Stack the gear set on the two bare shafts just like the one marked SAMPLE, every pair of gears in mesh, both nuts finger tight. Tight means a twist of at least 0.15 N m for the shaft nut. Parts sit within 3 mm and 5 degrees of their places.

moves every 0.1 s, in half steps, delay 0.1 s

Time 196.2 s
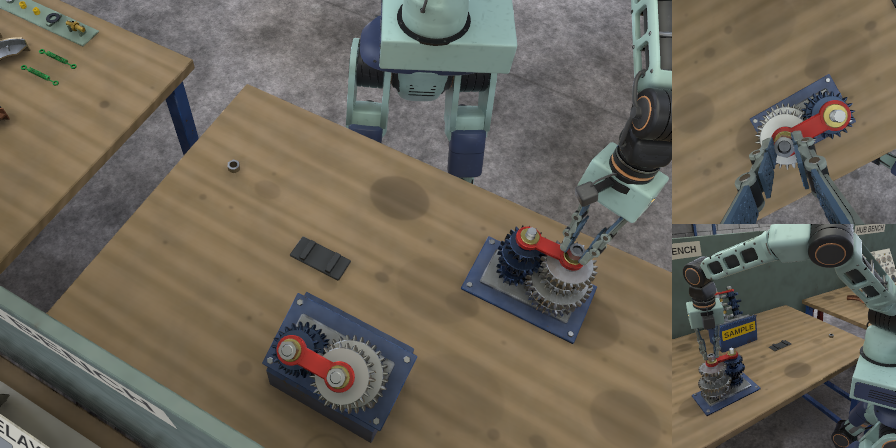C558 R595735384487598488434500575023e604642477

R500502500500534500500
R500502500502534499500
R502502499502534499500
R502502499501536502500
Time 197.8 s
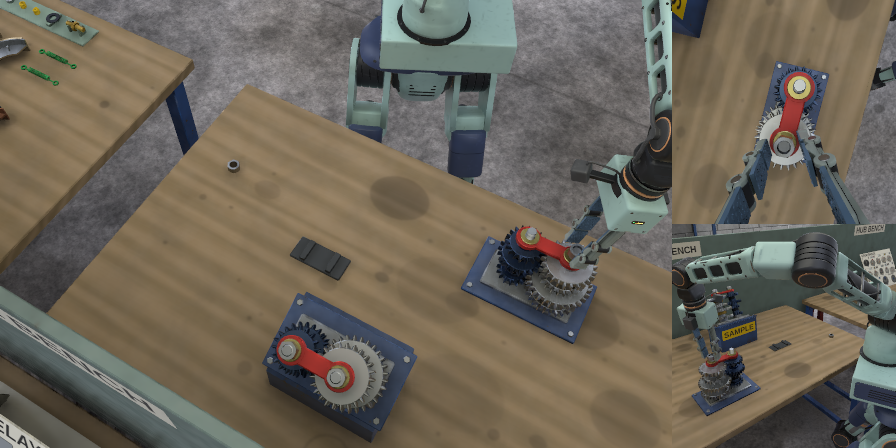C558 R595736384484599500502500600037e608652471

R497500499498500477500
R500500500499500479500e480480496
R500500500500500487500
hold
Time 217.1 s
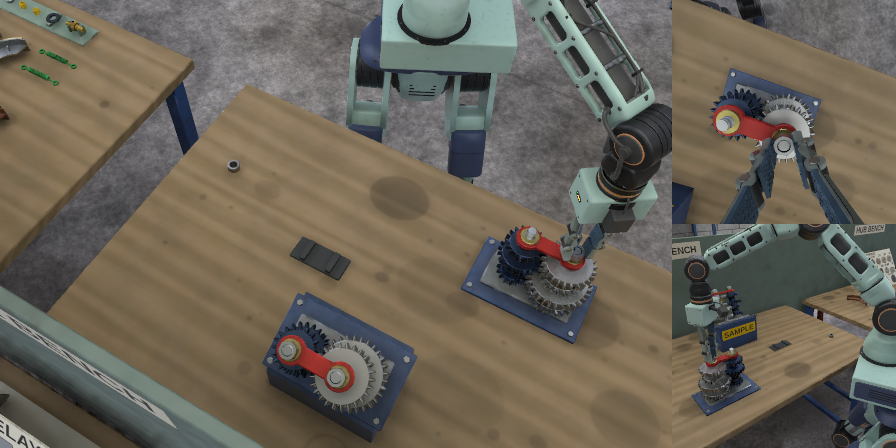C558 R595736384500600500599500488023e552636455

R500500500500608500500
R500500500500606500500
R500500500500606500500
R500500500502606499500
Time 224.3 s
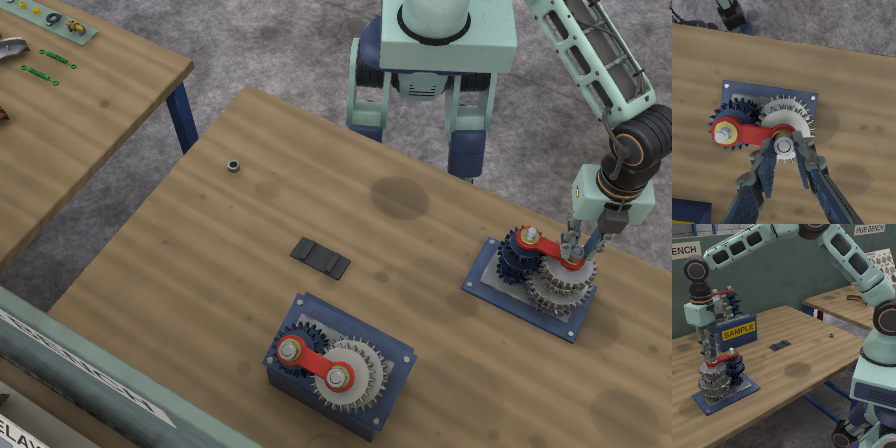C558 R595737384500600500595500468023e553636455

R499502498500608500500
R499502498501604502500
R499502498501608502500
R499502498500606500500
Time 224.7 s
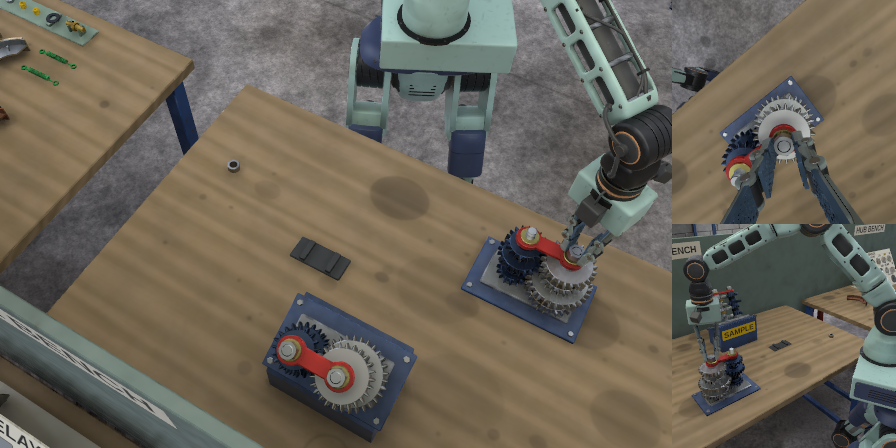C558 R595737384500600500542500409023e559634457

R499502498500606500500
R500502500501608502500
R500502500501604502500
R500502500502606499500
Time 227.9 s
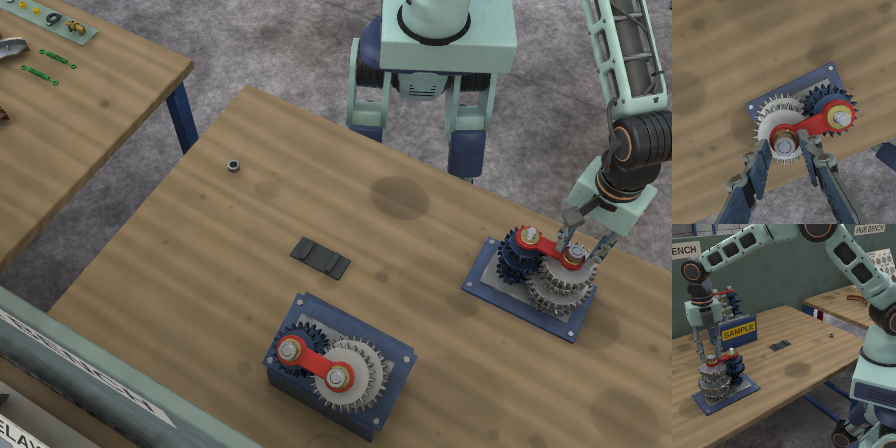C558 R595737384500600500413500549037e574634463

R500498500500390500500
R500500500500390500500
R500500500500388500500
R500500500500390500500
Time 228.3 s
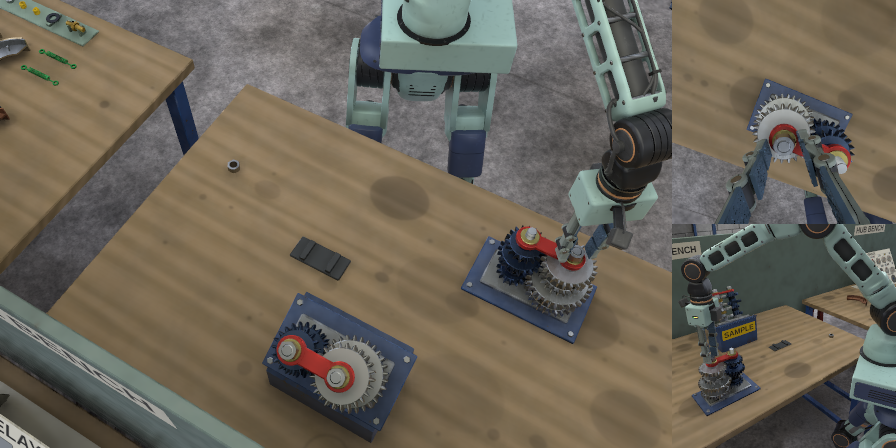C558 R595737384500600500402500478037e570633461

R500500500499390498500
R500500500499392498500
R498500501500390500500
R498500501500392500500
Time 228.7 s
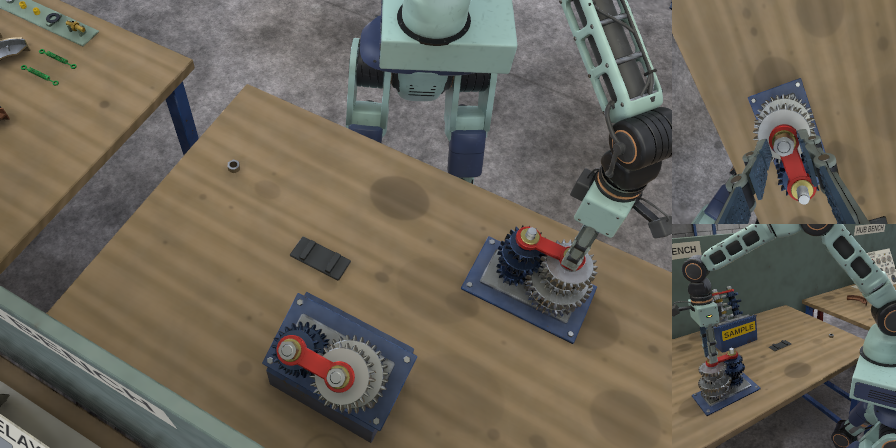C558 R595737384500600500461500408037e563634459

R500500500500390500500
R500500500500390500500
R500500500499390498500
R500502500499388498500
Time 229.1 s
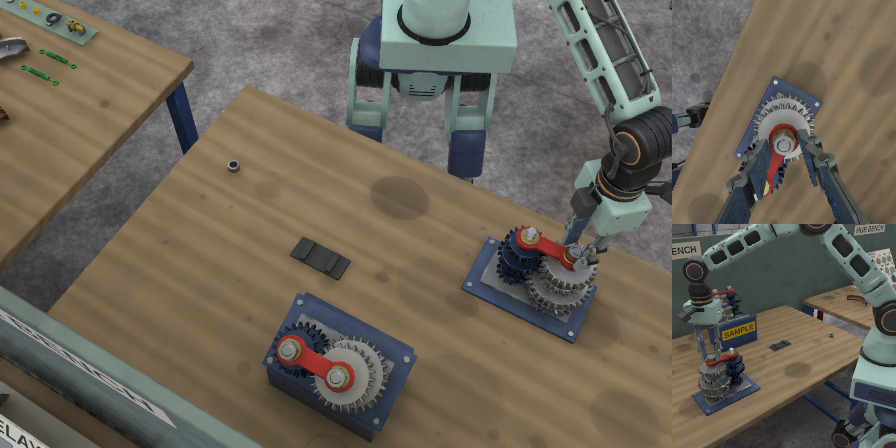C558 R595737384499600501531501405037e559634457

R500502500500398500500
R500500500500436500500
R500498500500478500500
hold
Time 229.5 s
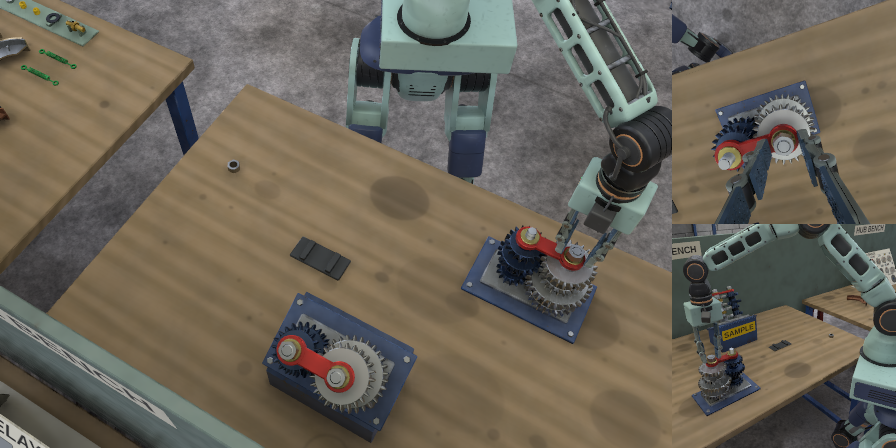C558 R595737384500600501585500447037e554636455

R502500499500500500477
hold
hold
hold
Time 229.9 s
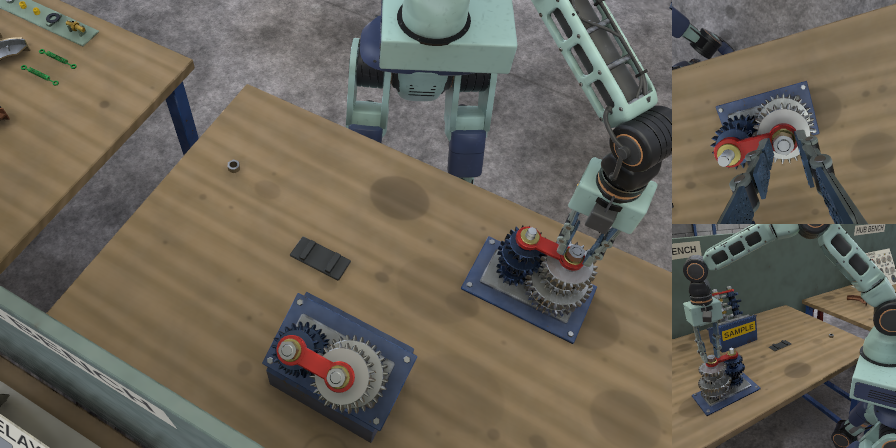C558 R595737384500600501586501449024e554636455

hold
hold
R500500500500508500500
R500500500500548500500e518492509
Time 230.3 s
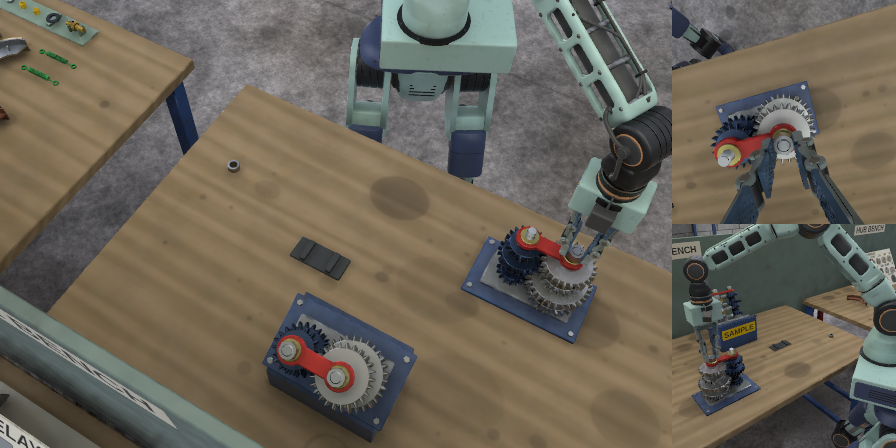C558 R595737384500600500585501448023e554636455

R500502500500588500500
R500502500500606500500
R500502500500610500500
R502502499500610500500
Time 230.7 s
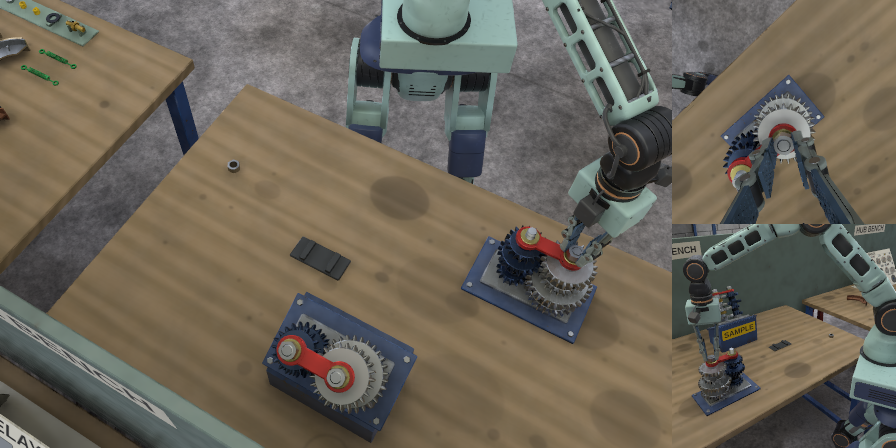C558 R595737384500600500536500407023e559634458

R502502499501610502500
R502502499501610502500
R502502499500612500500
R502502499500610500500
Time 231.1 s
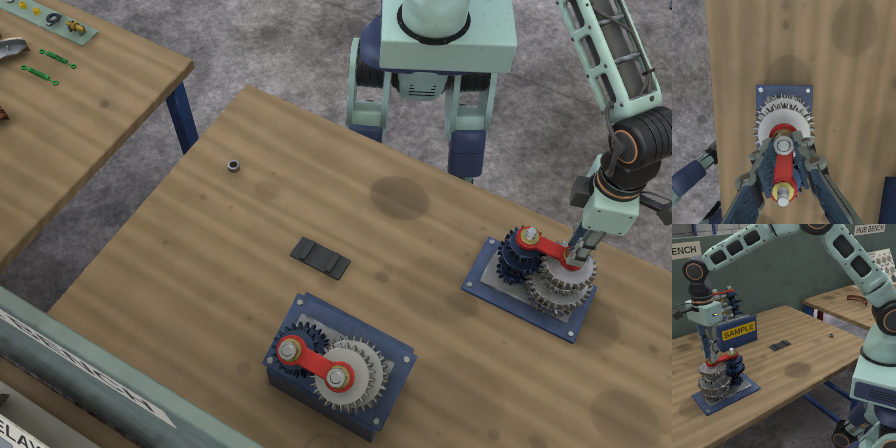C558 R595737384500600500455500411023e565633460

R501502497500610500500
R501502497500608500500
R501502497500604500500
R501502497500566500500
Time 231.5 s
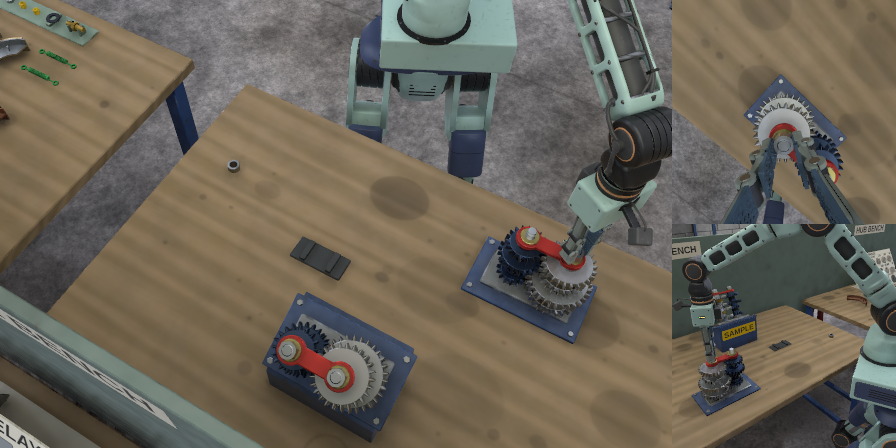C558 R595737384500600500404500472023e570633462

R501502497500524500500
hold
hold
R499502498500530500500
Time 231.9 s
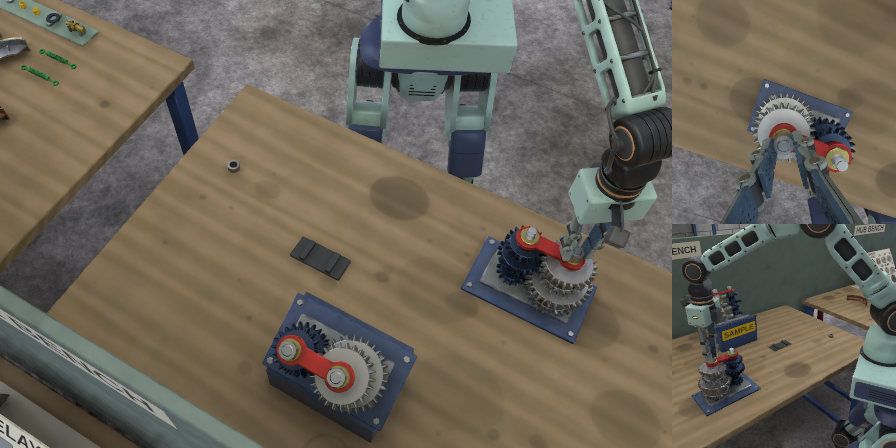C558 R595737384500600500400500492023e571633462

R499502498500560500500
R501502497502564499500
R499502498502556499500
R499502498500546500500
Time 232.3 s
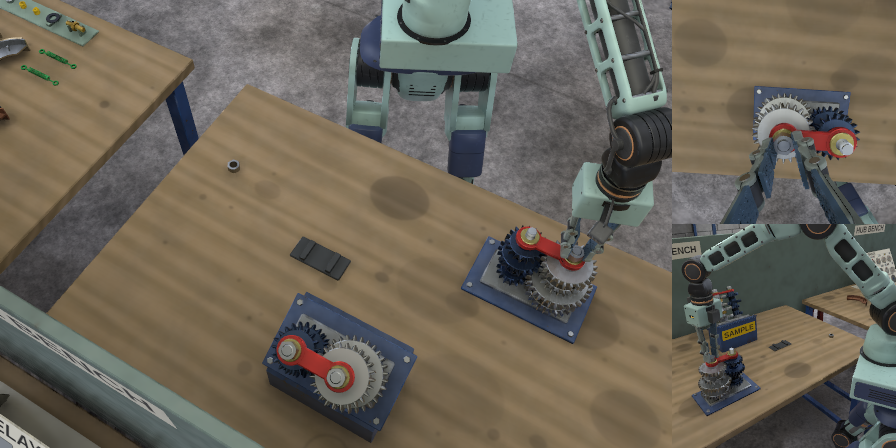C558 R595737384500600500403500526023e573633462

R499502498500536500500
R499502498500528500500
R499502498500522500500
R499502498500512500500
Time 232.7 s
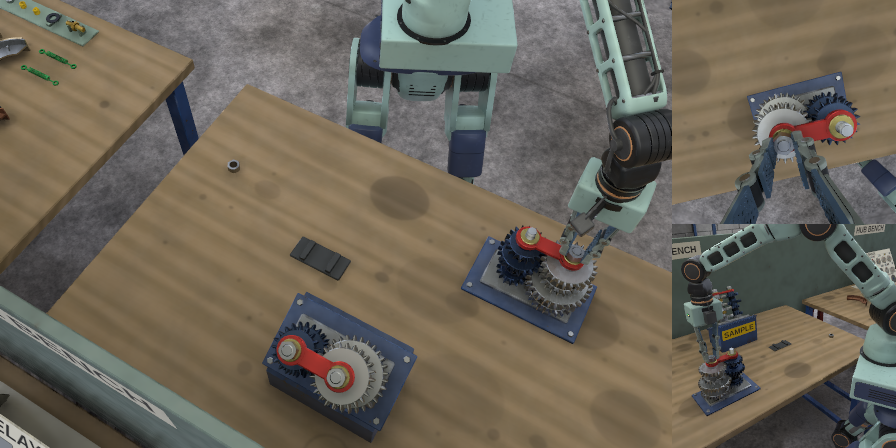C558 R595737384500600500414500551023e575634463

hold
hold
R500500500500502500514
R500496500500500500513
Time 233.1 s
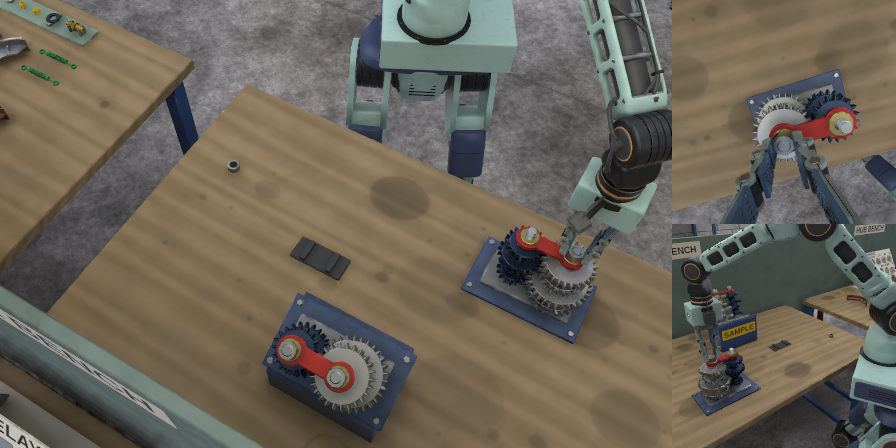C558 R595737384500600501416500554024e575634463

R495474504
R484450510500500500503
R457448521
R430464535
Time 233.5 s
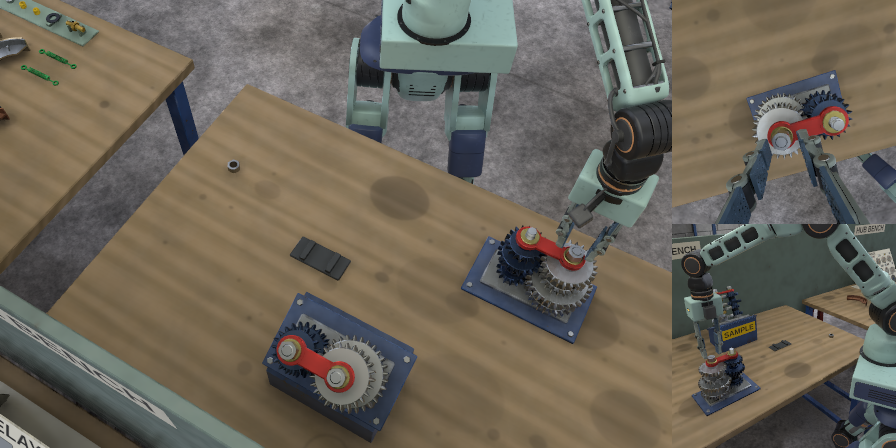C558 R593731385500600500416500554040e573631465

R414484545
R408500547
R408508547
R408512547
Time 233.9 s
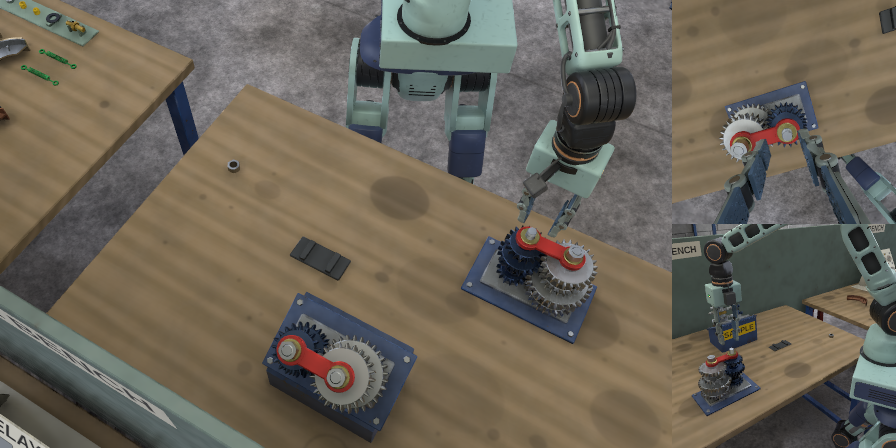C558 R576727394500600500416500554040e565623474

R408514547
R408518547501498502500
R408520547
R410524546
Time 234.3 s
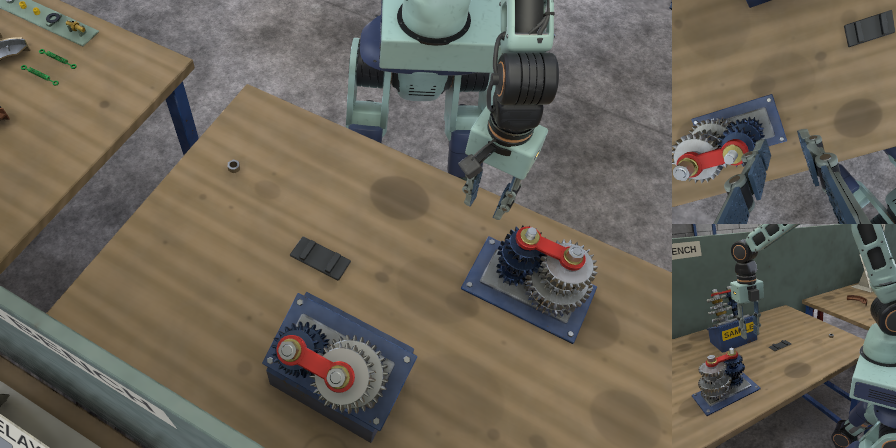C558 R554731406500600500415500553040e555617483

R408526547
R410526546
R410526546
R410528546
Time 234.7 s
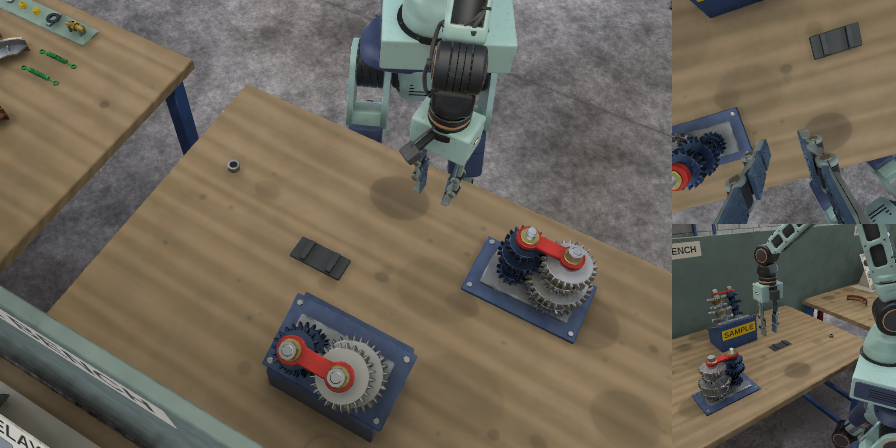C558 R534736416500600500415500553040e549615486

R414528545
R414528545
R410530546
R411532543
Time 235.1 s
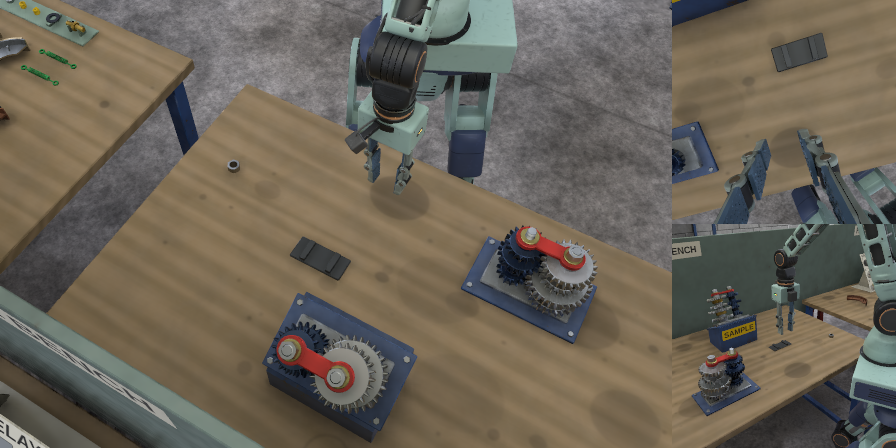C558 R514742426500600500415500553040e543615485

R412532545500498500500
R414530545e471512483
R413530543499500503500
R412534545
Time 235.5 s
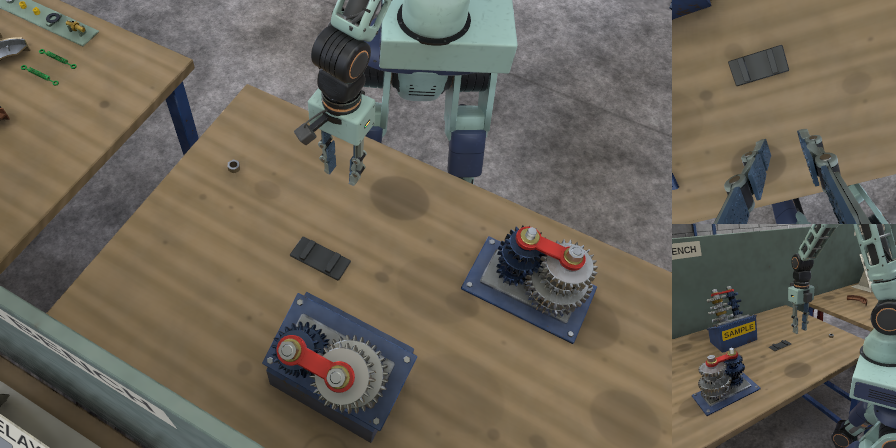C558 R498749435501600500415501552040e538617483

R410532546
R410532546
R411532543
R413532543
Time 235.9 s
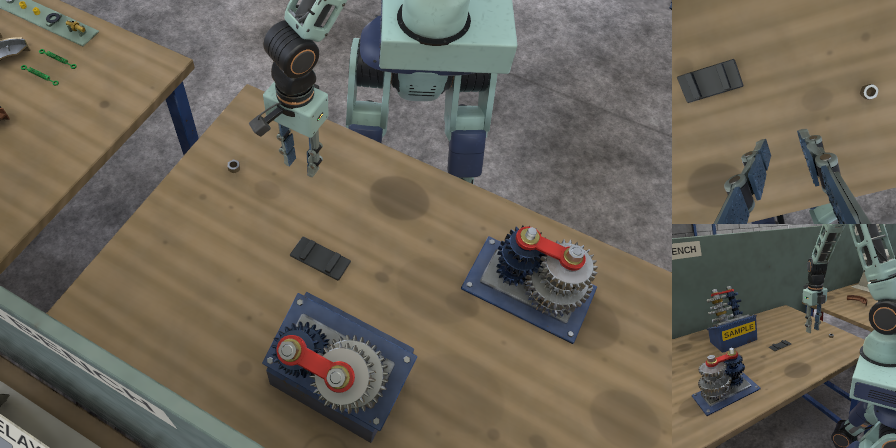C558 R478756445500600500415500552040e527621479

R411530543501498502500
R412530545
R421526542
R430522537
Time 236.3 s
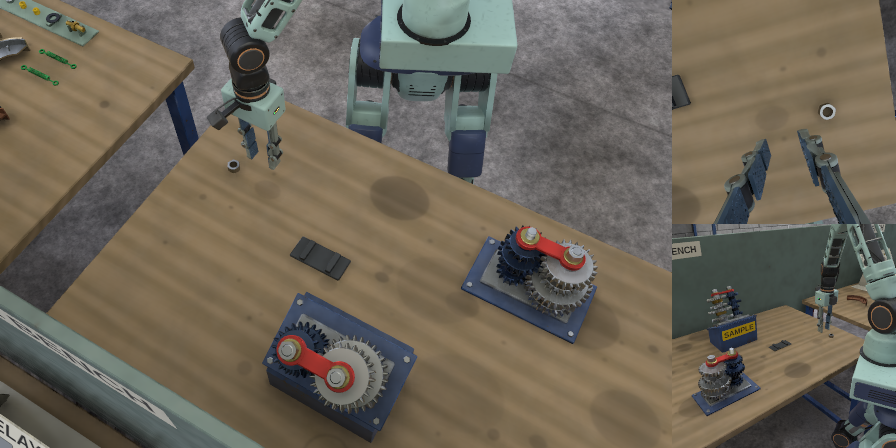C558 R457763456501600501414500551040e510629477

R442518528
R455514522
R475508513
hold
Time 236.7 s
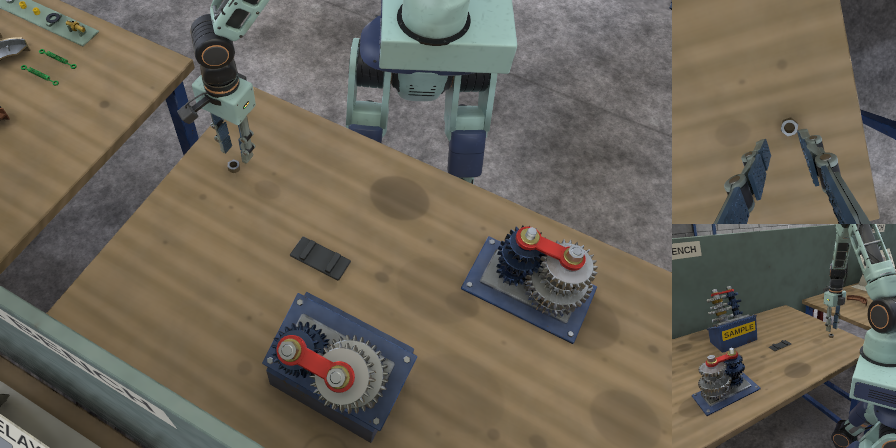C558 R445767462500600500414500551040e503633477

hold
hold
R499506498500514500500
R497514497500530500500
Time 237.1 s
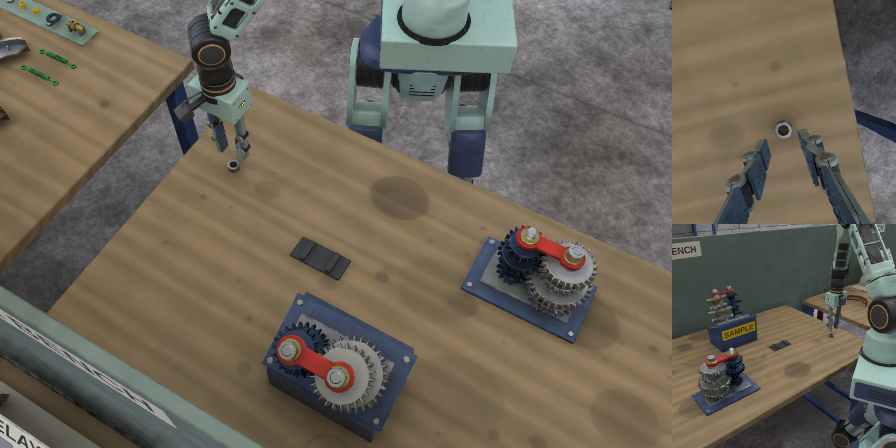C558 R445767462500600500414500551040e503633477

R497518497500536500500
R498516494498534501500
R499516496498534501500
R497518497500532500500
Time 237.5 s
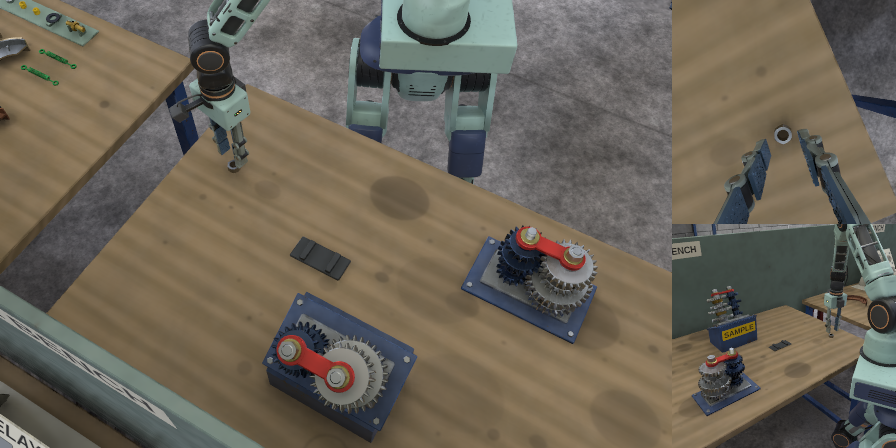C558 R444771461500600500431500573040e502636474

R497526497500520500500
R499532498
R500524500
R500514500
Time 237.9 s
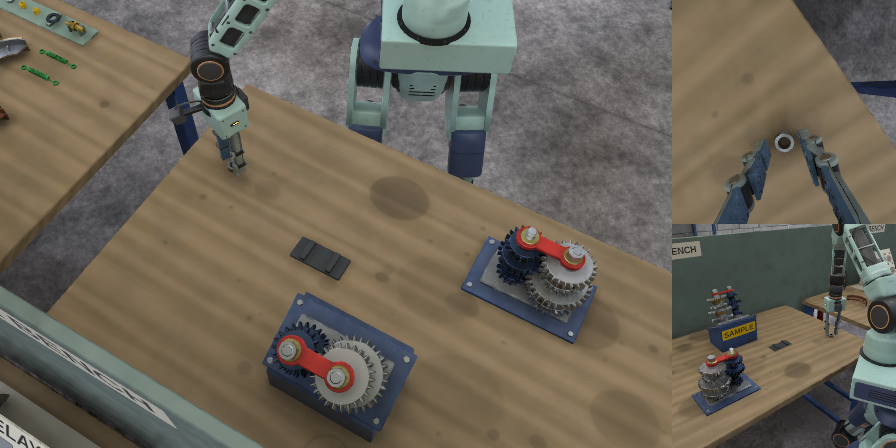C558 R444777461500600500441500581040e500639471

hold
hold
R500500500500500500473
hold
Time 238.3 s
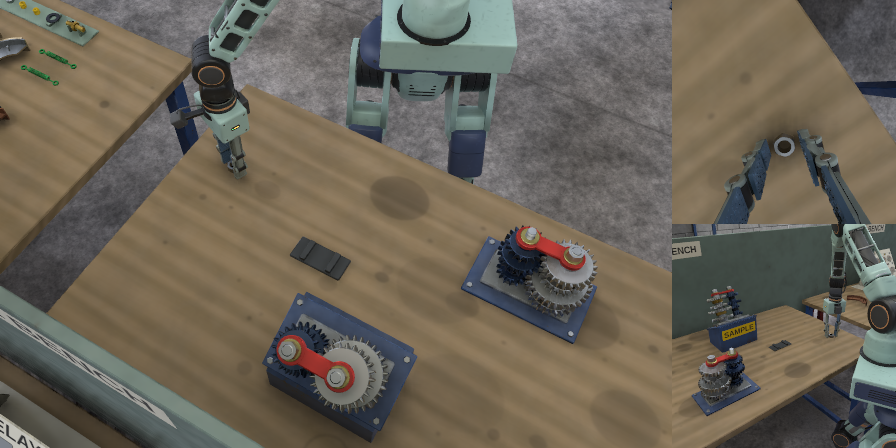C558 R444778461500600500441500580040e499640471

hold
hold
hold
hold
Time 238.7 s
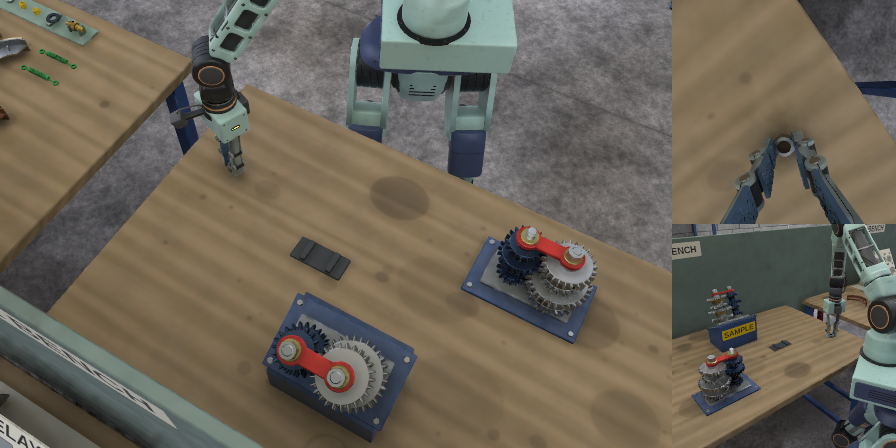C558 R444778461500600500441500581024e499640471

hold
hold
R514478493
R533456484500498500500
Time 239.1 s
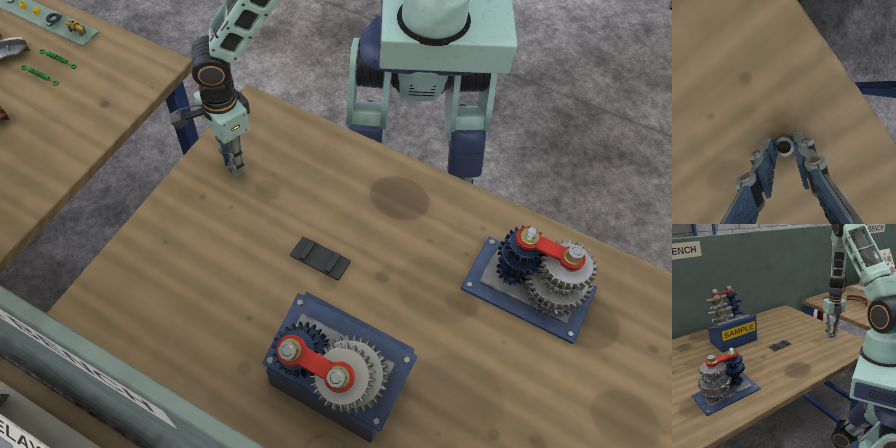C558 R445776460500600500441500580023e501638471

R559452473500494500500
R576460463502492499500
R585466458502492499500
R591466456502492499500
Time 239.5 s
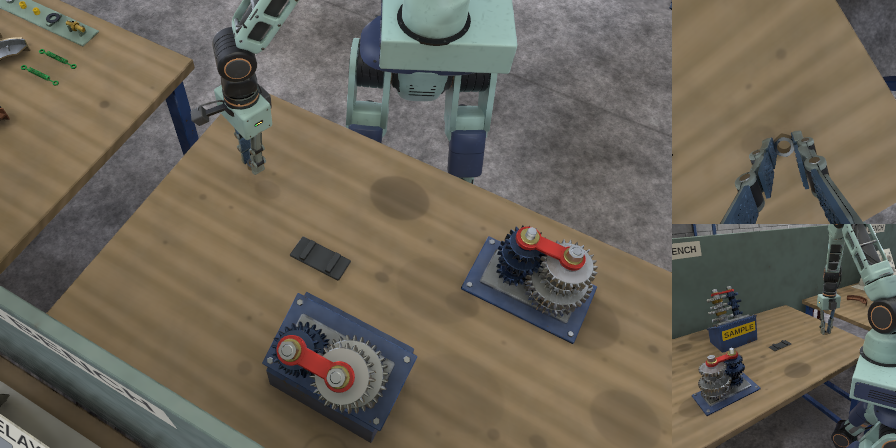C558 R460767453499600500437500577023e515630472

R591468456499492498500e570470501
R589470457499492498500e565474505
R591470456501492497500
R591468456501492497500
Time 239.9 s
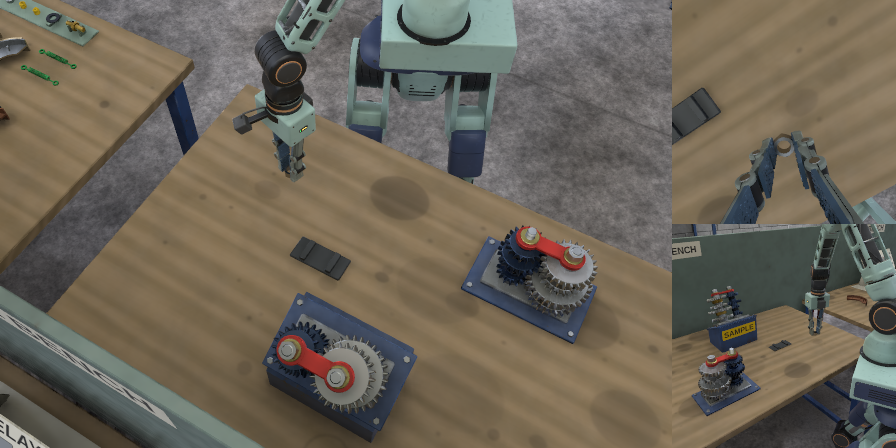C558 R480760443499600500432500573023e530623474

R589468457499492498500
R589466457500492500500
R591468456500492500500
R589468457499492498500
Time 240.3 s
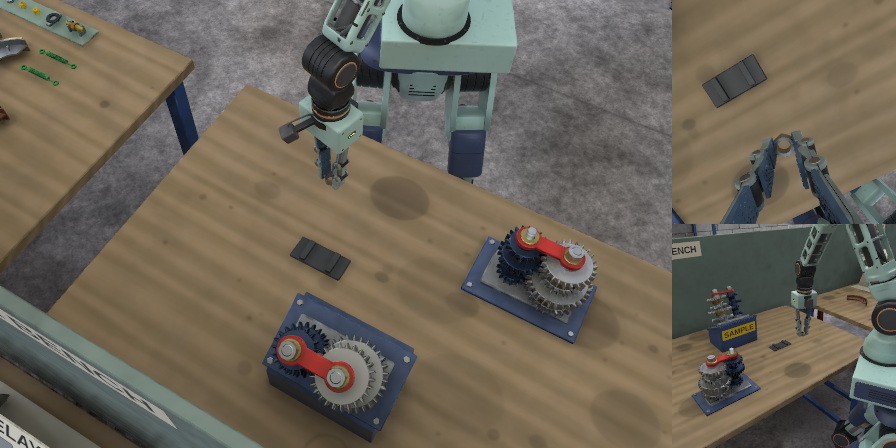C558 R497753434499600500428499570023e539620477

R587468457501492497500
R589468457501492497500
R591468456499490498500
R591468456500490500500
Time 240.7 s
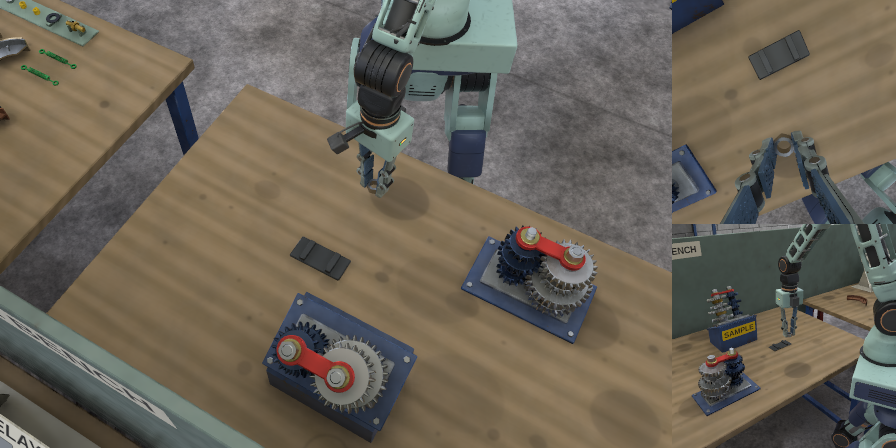C558 R517746424500600500424499565023e547617481

R589468457500492500500
R590468454499492498500
R589468457499492498500
R591468456499492498500
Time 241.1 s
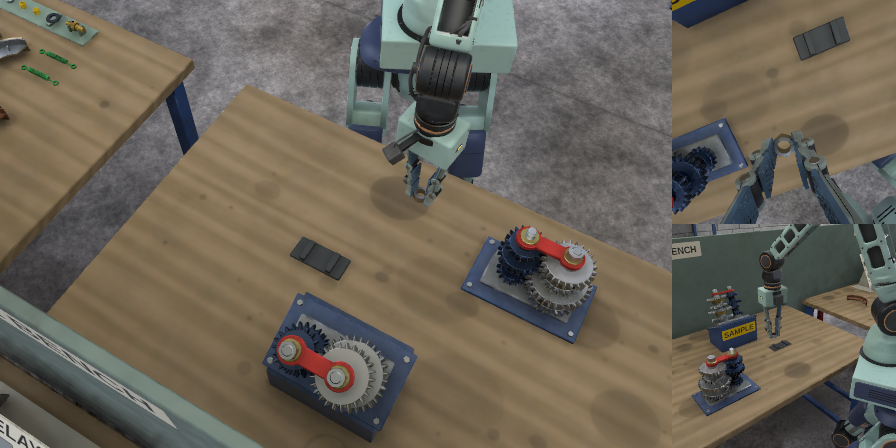C558 R539738413499600500419500559023e555617483

R589470458499492498500
R589470457499492498500
R591470456500492500500
R587476457500492500500
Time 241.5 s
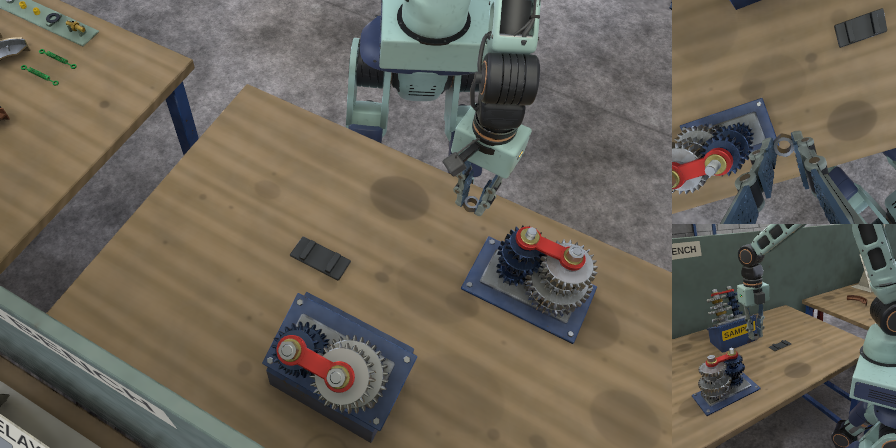C558 R559731404499600500416499554023e561619481

R582486461499494498500
R572496464499496498500
R563504468e532520476
R549508477
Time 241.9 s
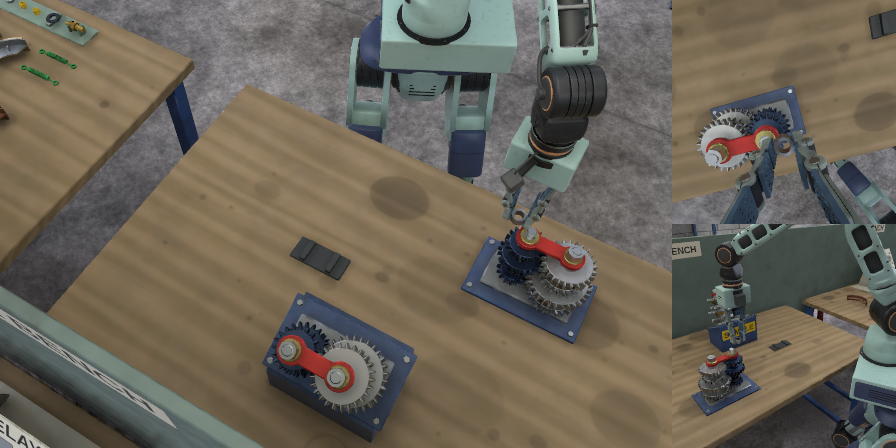C558 R573730396500600500414499551023e565622476

R527506486
hold
hold
hold
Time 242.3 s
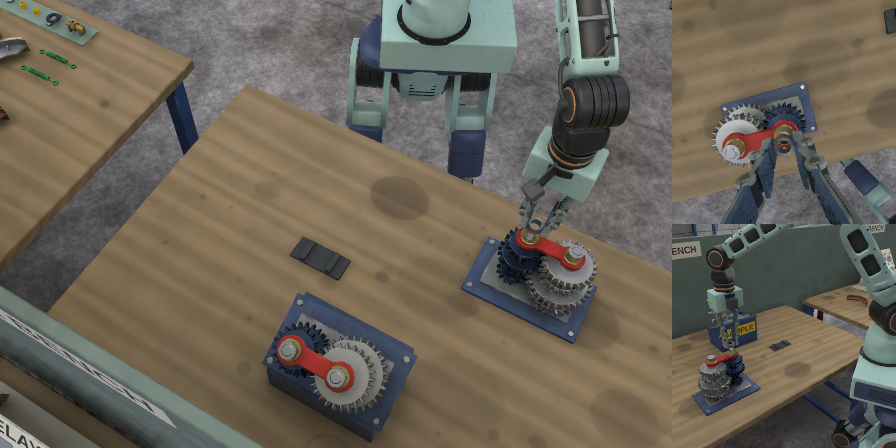C558 R578731394500600500414500552023e569624473

hold
R500504500
R500508500
R500512500
R500510500
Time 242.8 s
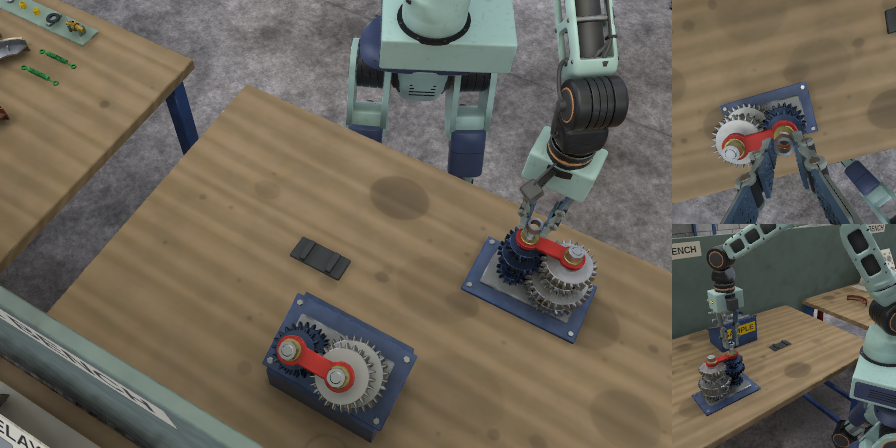C558 R578732394500600500414500552023e569624473

R501510502
R501510502
R500510500
R500510500
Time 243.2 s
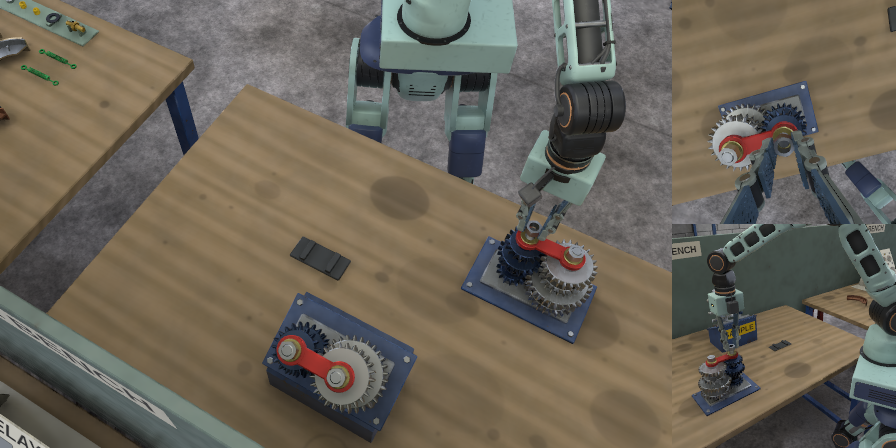C558 R578734394500600500414500552023e570625473

R500510500
R500510500
hold
hold
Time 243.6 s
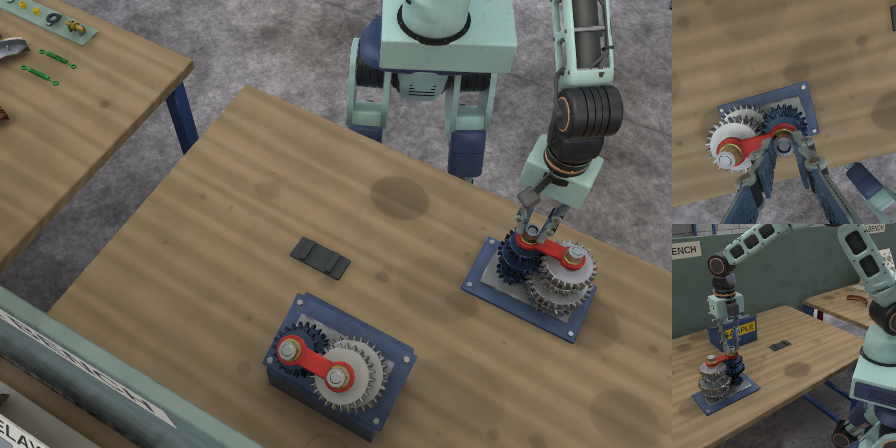C558 R578736394500600500414500552023e570625472

R500506500500546500500
R500506500502590499500
R500506500502608499500
R500506500500610500500
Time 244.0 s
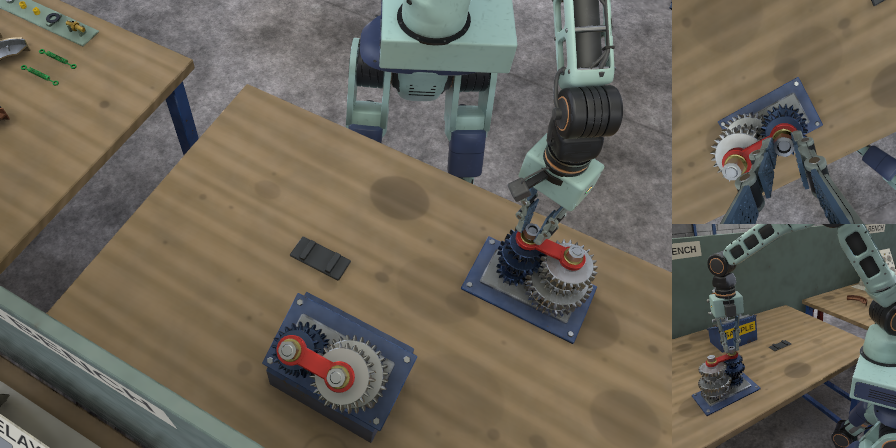C558 R578736394500600500443500582023e573626472

R500506500500610500500
R500506500502606499500
R500506500502610499500
R500508500502610499500e537516504
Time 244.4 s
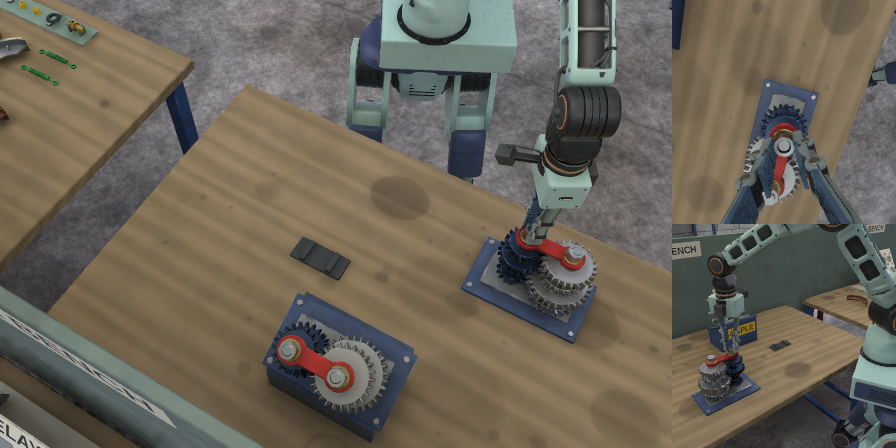C558 R578736394500600500521500598023e579628473

R500508500502610499500
R500508500503608501500
R500508500503608501500
R500508500502602499500
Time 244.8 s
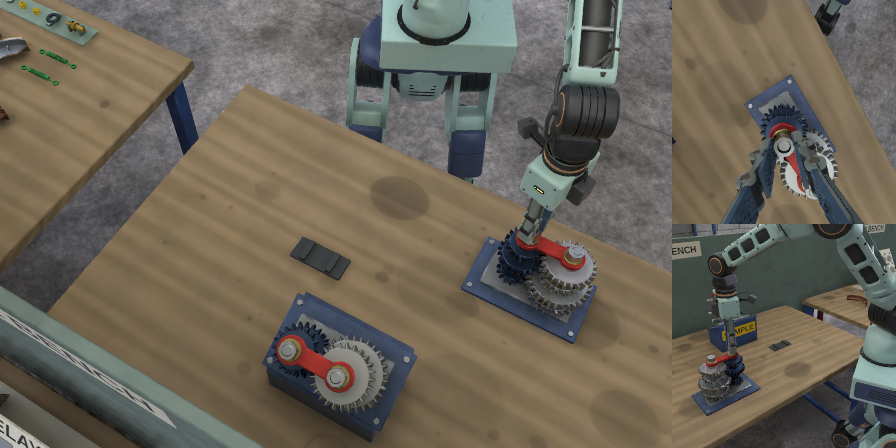C558 R578736394500600499585500552023e586631475

R500508500502564499500
hold
hold
R499508498502502499500
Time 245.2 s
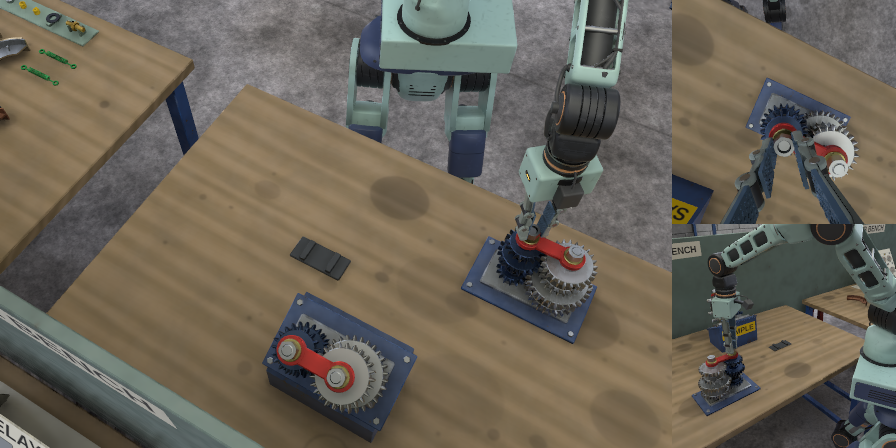C558 R578736394500600499599500516023e588632475

hold
R499500498500500500500
hold
hold
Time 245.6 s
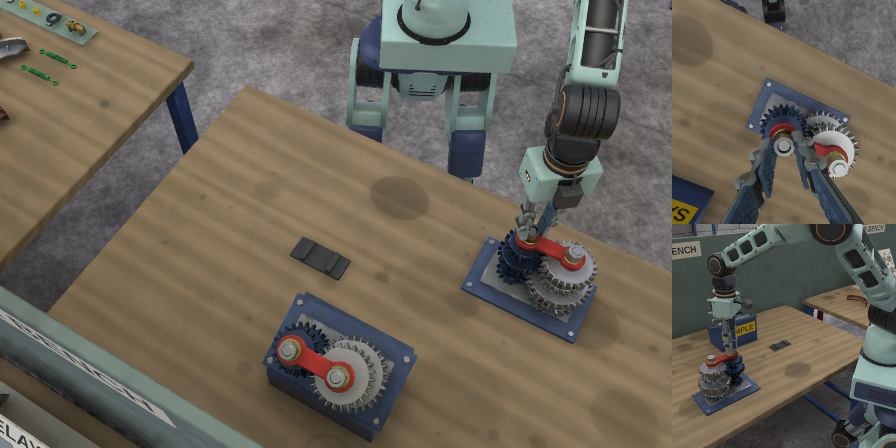C558 R578736394500600500599500516023e588632475

hold
R500500500
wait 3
R500500500500500500514
hold
hold
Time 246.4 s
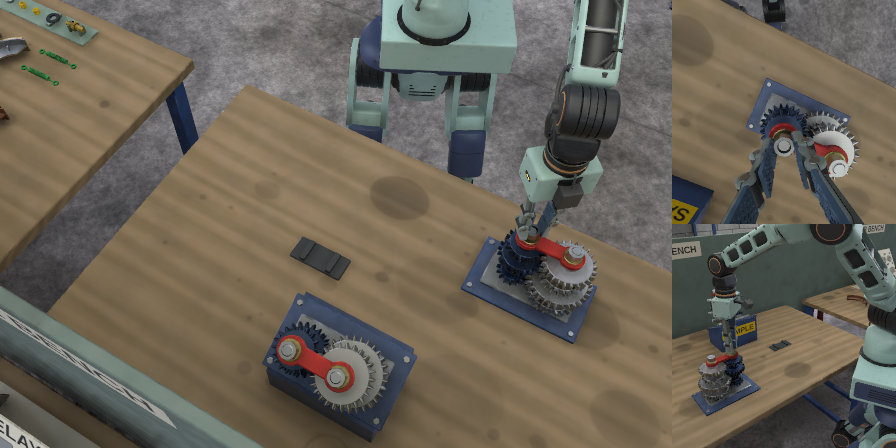C558 R578736394500600500599500516024e588632475

hold
hold
R500502500500474500500
R500506500500430500500
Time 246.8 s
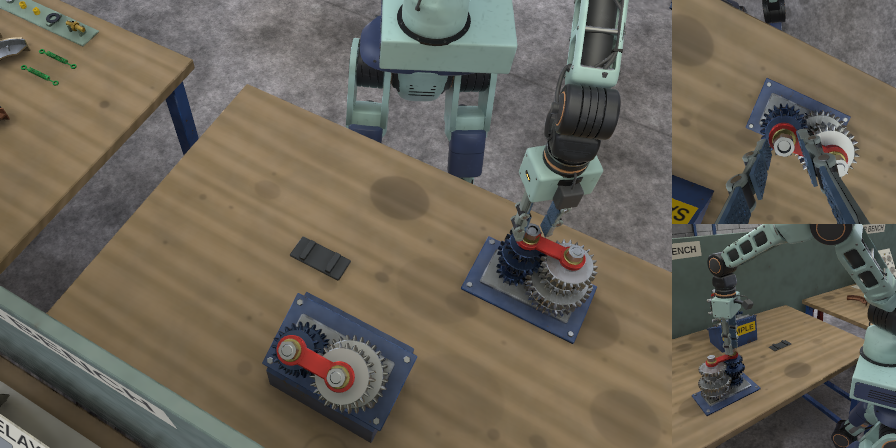C558 R578736394500600500598500519037e588631475

R499506498500404500500
R499502498500396500500
R500500500498394501500
R500500500498394501500
